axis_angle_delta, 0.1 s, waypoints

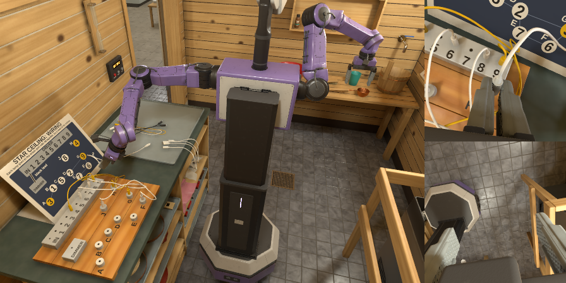R 348 -472 361, 0 0 -100, 0 -100 0, 94. L -353 579 180, -12 58 -81, 97 24 3, 10. Base. Camera -1125 -88 1023, 76 19 -62, 25 -97 1

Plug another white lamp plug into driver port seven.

right position: 0.0 0.0 0.0; rotation: -0.89 -0.46 -0.05 0.1
left position: -4.4 0.5 -4.1; rotation: 0.92 0.40 0.00 9.5; gripper: 0.0
base: -0.1 0.0 0.0
